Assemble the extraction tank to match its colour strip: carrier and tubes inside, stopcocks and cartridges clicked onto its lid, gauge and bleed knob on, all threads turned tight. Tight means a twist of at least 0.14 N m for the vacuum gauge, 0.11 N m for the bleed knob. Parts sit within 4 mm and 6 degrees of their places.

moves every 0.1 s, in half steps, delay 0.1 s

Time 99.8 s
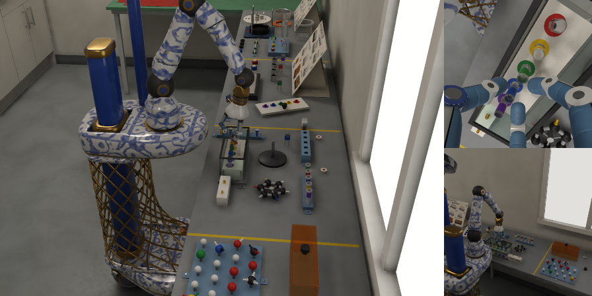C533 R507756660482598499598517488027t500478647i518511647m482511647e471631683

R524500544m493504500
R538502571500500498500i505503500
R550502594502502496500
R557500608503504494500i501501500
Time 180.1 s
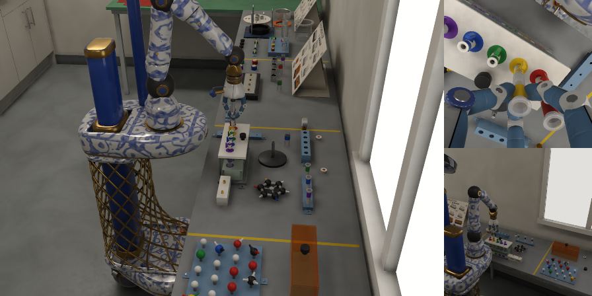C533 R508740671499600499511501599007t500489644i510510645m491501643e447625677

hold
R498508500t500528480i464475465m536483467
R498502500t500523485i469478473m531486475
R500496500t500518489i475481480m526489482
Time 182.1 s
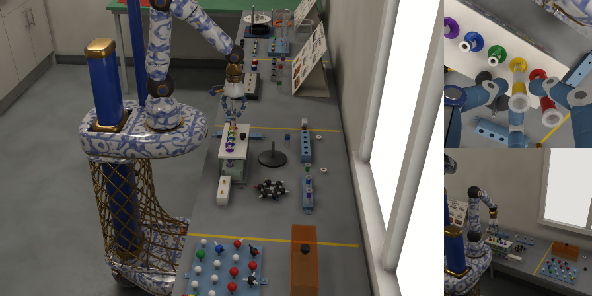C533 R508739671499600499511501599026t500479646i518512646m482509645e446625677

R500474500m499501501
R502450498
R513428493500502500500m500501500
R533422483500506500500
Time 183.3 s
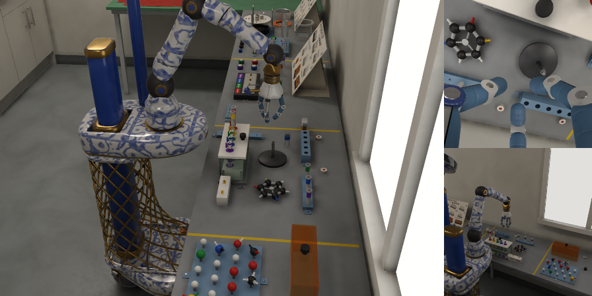C533 R544733652498600500535501594029t500478646i519512647m480511646e478634679

R602572448500526496500
R600576450500526496500
R592586452500522496500
R579592459500518496500
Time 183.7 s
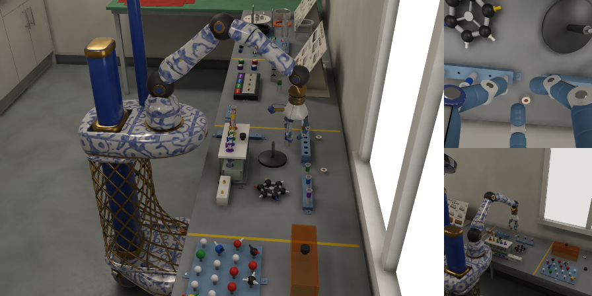C533 R567749641499600500552500585029t500478646i519512647m480511646e501653673

R554592472
R529588486500504498500
R511570493
R504554498e512530503
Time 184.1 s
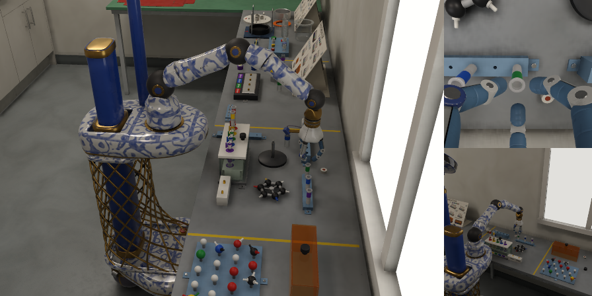C533 R579768634499600501559500581029t500478646i519512647m480511646e513673666

R500528500
R498508502498502498500
hold
R500500500
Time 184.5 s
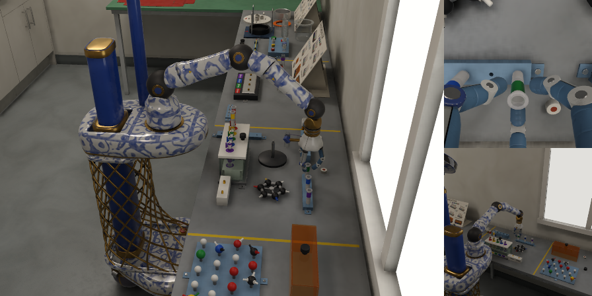C533 R579776634500600500560500580029t500478646i519512647m480511646e515677667

Rt500502500i498498500m502499500
Rt500504500i496497500m504498500
Ri496497500m504498500
Rt500504500i496497500m504498500
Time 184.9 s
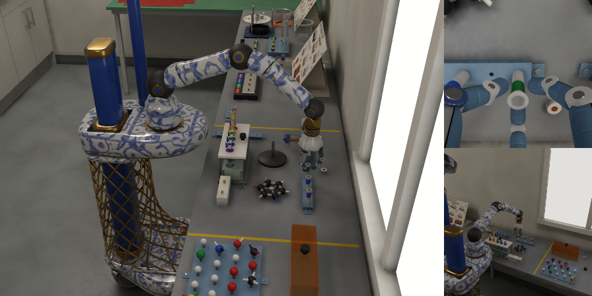C533 R579776634500600500560500580024t500480646i517510647m483510646e515676667

Rt500504501i496497500m504498500
Rt500504501i496497500m504498500
Rt500504500i495497500m504497500
Rt500506500i495498500m504497500
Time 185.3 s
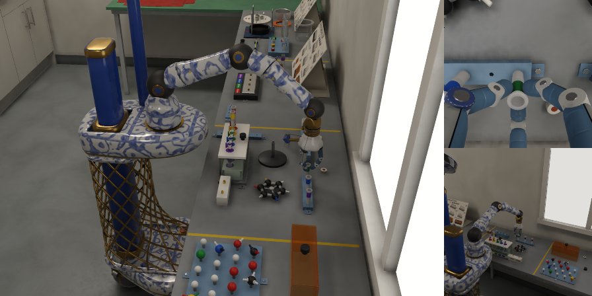C533 R579776634500600500560500580014t500485647i513507647m487508647e515676667

Rt500503498i497498498m503498498
Rt500506496i492495494m508496495
Rt500510494i487492491m513493492
Rt500511495i486492492m513492492
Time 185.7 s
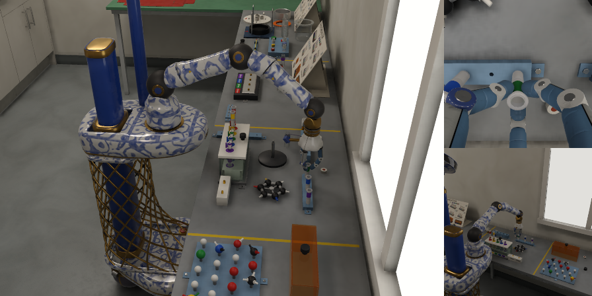C533 R579776634500600500560500580010t500486646i511506646m488507646e515676667

R500496500
R500474500i487492493
R494448500500498500500
R477420508500494500500
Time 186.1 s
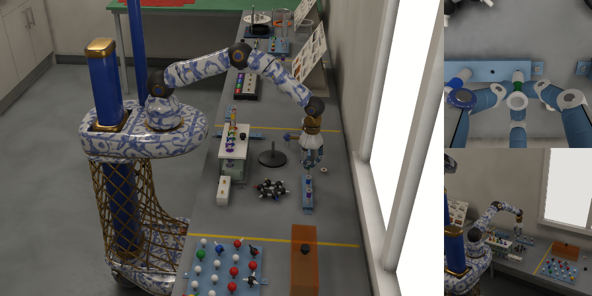C533 R579772634500600500560500580010t500487646i511506646m488507646e514675667

R455400516500492500500
R430400524500486500500
R410410529500478502500
R400424534502476502500
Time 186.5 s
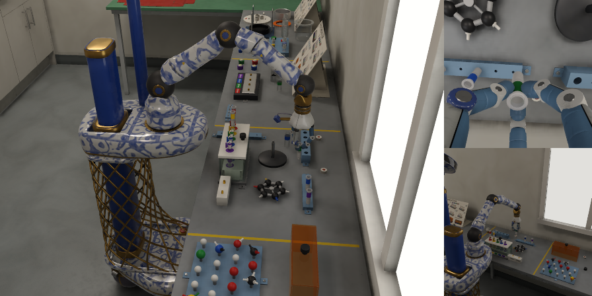C533 R567752638501600500552500585010t500487646i511506646m488507646e504657671

R395432537502474502500
R389436537500474502500e397424522
R387440539500474504500
R387440539500474504500
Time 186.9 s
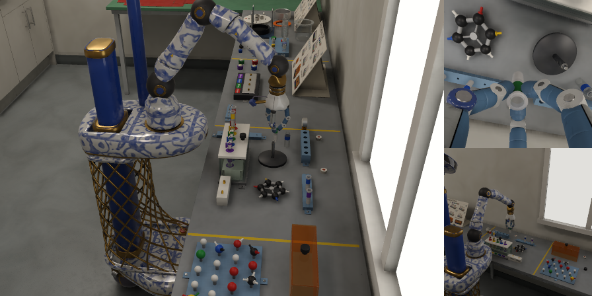C533 R544737646502600500535500594010t500487646i511506646m488507646e482637676

R389442537500476502500i488491492m513493493
R387446539500476502500
R389456537500478504500
R402486532500484504500
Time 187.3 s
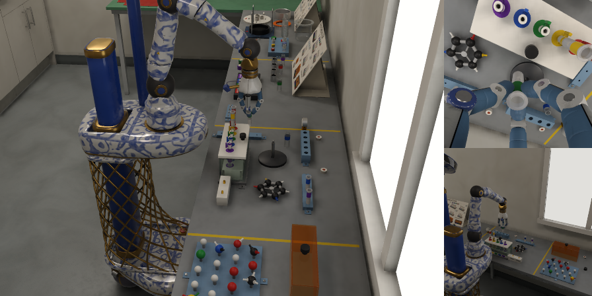C533 R520725655502600500518500598010t500487647i511506646m489507646e453626676

R426516524500492504500
R457536516500496504500
R484542505
R498528500
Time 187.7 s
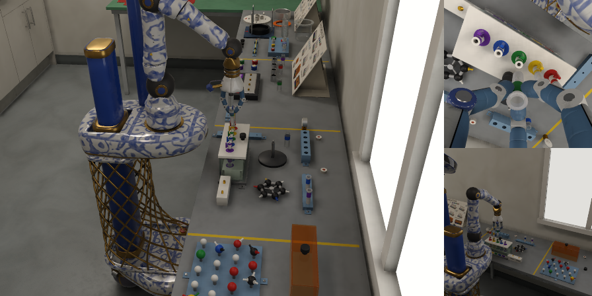C533 R506730660500600500512500599010t500487647i511506646m489507646e439624674

R500508500
hold
hold
R502504500498500502500
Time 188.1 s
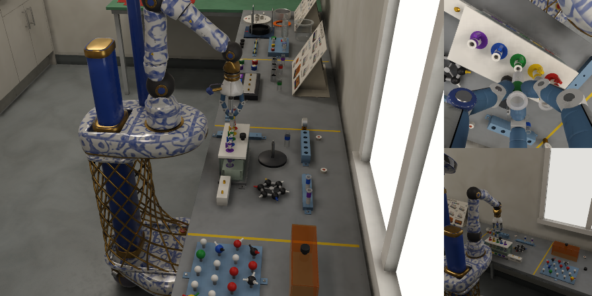C533 R506731660500600500512500599010t500487647i511506646m489507646e440624674

R502508502496500502500
R502508502496500502500
R500508500
R500508500
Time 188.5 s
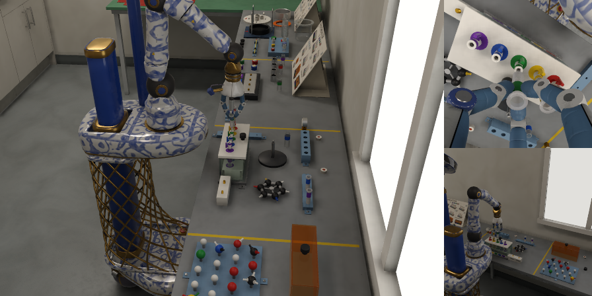C533 R506733660498600498512502599010t500487647i511506646m489507646e442624675

R500508500
R500508500
R500506500t500511494m511493493
R500506500
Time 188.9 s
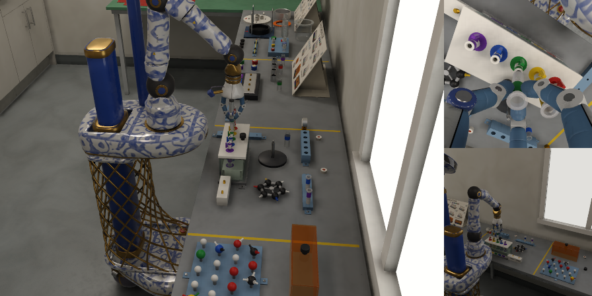C533 R506735660498600498512502599010t500487647i511506646m489507646e443624675

R500508498
R500506498
hold
hold
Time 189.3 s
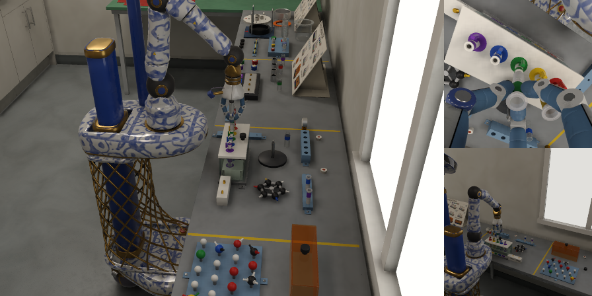C533 R506736660498600498512502599010t500487646i511506646m489507645e444624675

R498508502t500516492i483488488m517490490
R498512502t500517491i481487487m518489488
R498514502
R500516500
R500518500
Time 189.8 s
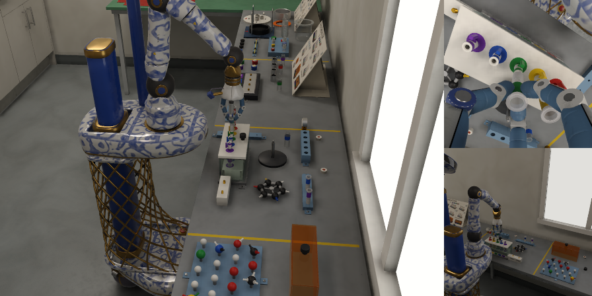C533 R506737660498600498512502599009t500487646i511506646m489507645e444624675

R498520500
R498518500
R500518500i480489487m518489488
R500518500
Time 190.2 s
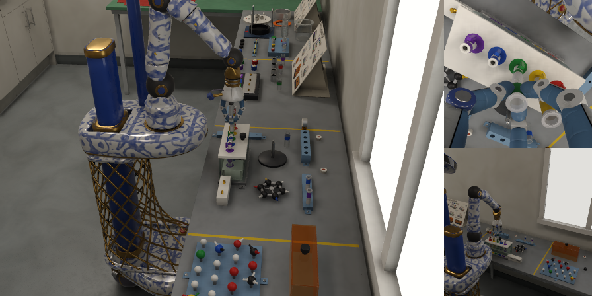C533 R506738660498600498512503599009t500487646i510505645m490507644e446625676

hold
hold
hold
R500506500t500515492i483490489m515489491
R500500500t500514493i484491490m514490492
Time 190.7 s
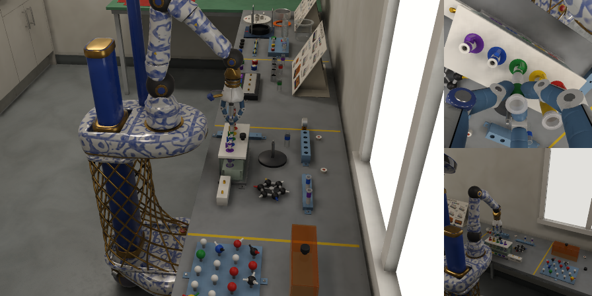C533 R506739660498600498512503599008t500487646i510506645m491507644e446625676

R500496500t500513493i485491491m513491492
R500492500t500512494i486491492m513491493
Rm512491493
hold
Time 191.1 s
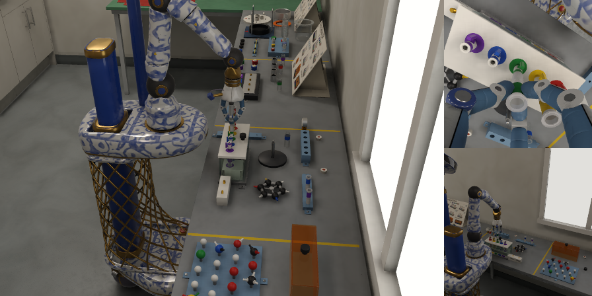C533 R506738661498600498512502599009t500486646i510506646m490508645e445625675

Rt500512494i487492491
Ri487492492
Rt500509496i490494494m509494495
Rt500503499i497498499m503498499
Rt500499500i501500500m499500500
Ri501501500m499501500
Rt500499499i501501499m499501499
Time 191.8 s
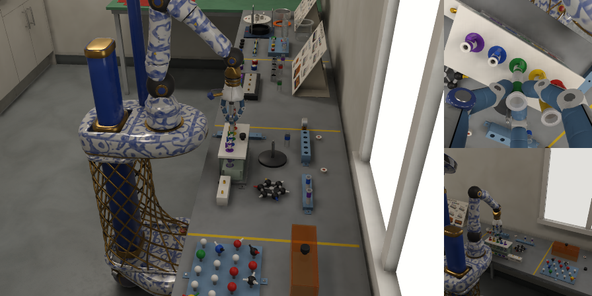C533 R506738661498600498512502599012t500485647i512507647m489508646e445625675

Rt500498499i501501499m498501499
Rt500494500i505503500m495502500
Rt500494500i507504500m493503501
Rm494502501
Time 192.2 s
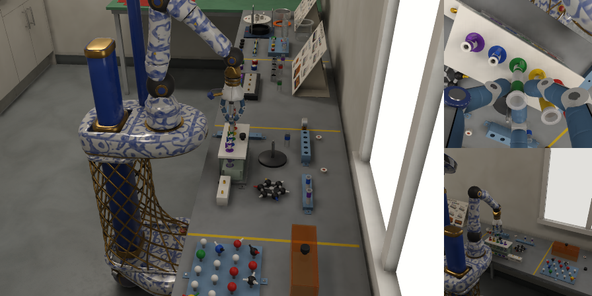C533 R506737661498600498512502599020t500480647i515509646m486510645e445625675

Rt500498500
R500496500i502501501
R500476500m499500500
R502454498
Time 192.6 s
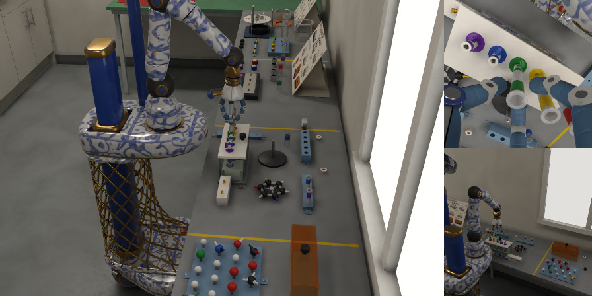C533 R506736661498600498512502599029t500477647i520512646m481511646e445625675

R509432493
R523422486500502500500
R550442470500508500500
R574474454500512500500
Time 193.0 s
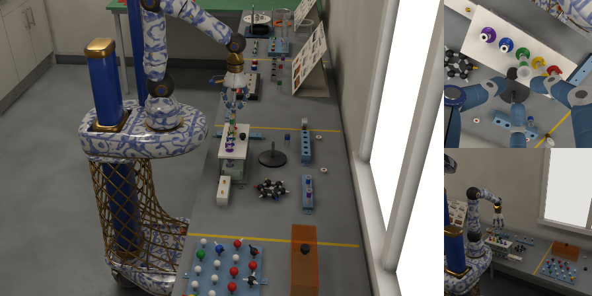C533 R510721658499600498513502599030t500477647i520512647m481511646e438624674

R592510444502516500500
R597534438502520498500
R595548438500520498500
R593558440498522498500
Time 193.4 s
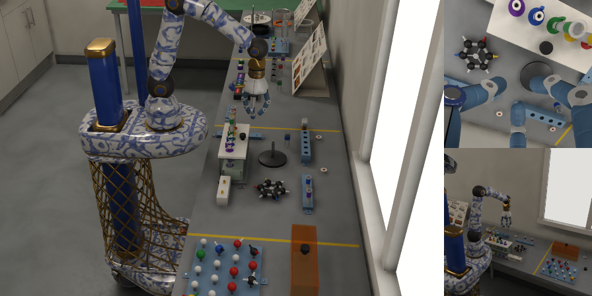C533 R529724645498600499526501597030t500477647i520512647m481511646e459627676

R593562440500522496500e615556489
R591564440500522496500
R591566440500522496500
R591566440500522496500
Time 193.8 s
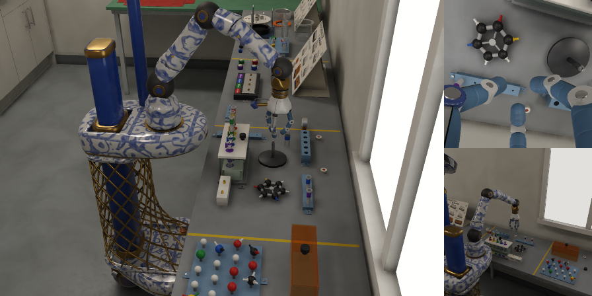C533 R549738632498600500541501591030t500477647i520512647m481511646e485639672

R591568440500522496500
R590572443500522496500
R580582449500518496500
R567590456500514496500
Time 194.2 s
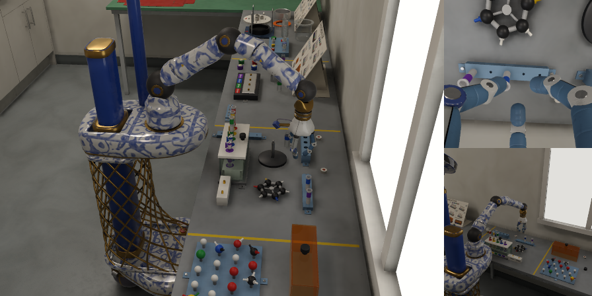C533 R569753620499600501555500583030t500477647i520512647m481511646e504660663

R544588472
R523580486498504496500
R508564495
R502546500
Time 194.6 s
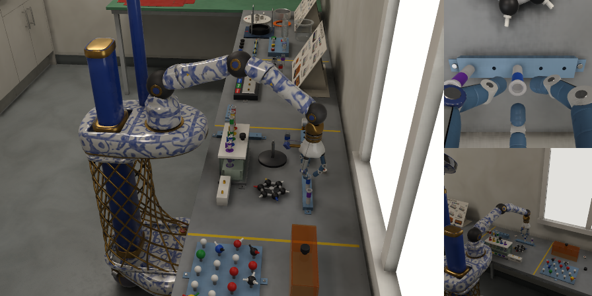C533 R577771614500600500560500580030t500477647i520512647m481511646e513679655

R500526500
R500508500500500500500
hold
hold
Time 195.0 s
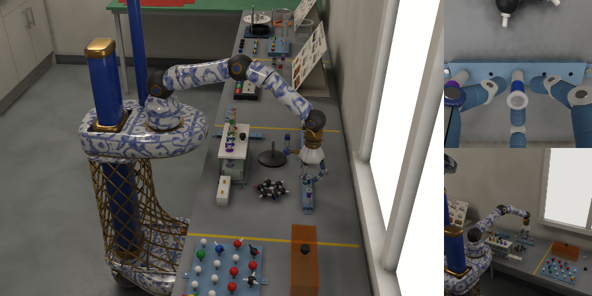C533 R577776614500600500560500580030t500477647i520512647m481511646e514682655

Rt500503500i497498500m502499501
Rt500505500i495497500m504498501
Rt500505500m504498500
Rt500505500i495497500m505497500
Rt500505500i495497500m505497500
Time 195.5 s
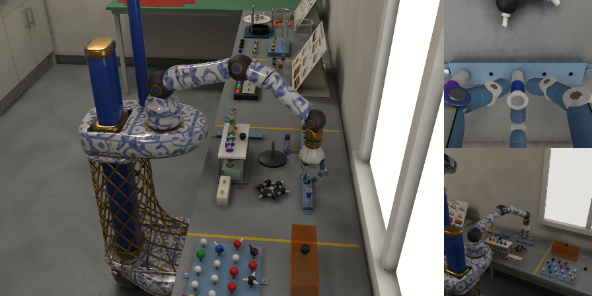C533 R577776614500600500560500580021t500482647i516509647m484509647e514682655

Rt500505500i495497500m505497500
Rt500505500i495497500m505497500
Rt500502499i497498498m503498498
Rt500506497i492495495m508495495
